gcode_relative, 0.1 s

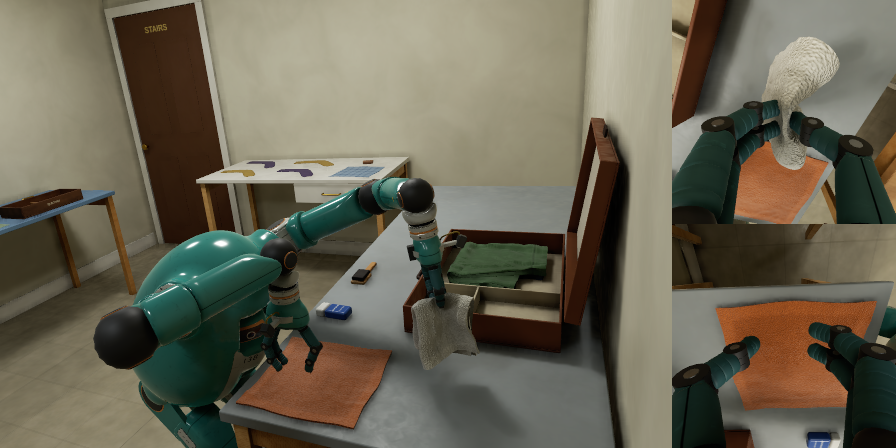R 385 -189 930, 0 -1 -100, -100 -9 0, 46, tips 0 -32 145, 12 31 146, -12 31 147. L 623 38 997, 17 1 -99, 43 -90 7, 3, tips 0 12 144, 12 -9 146, -12 -8 146. Base. Camera 916 -888 1506, -47 82 -31, 88 46 -10

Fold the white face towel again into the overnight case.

T2 G91 G1 X2.1 Y7.9 Z5.9 A-0.4 B-1.0 C2.6 S0.0
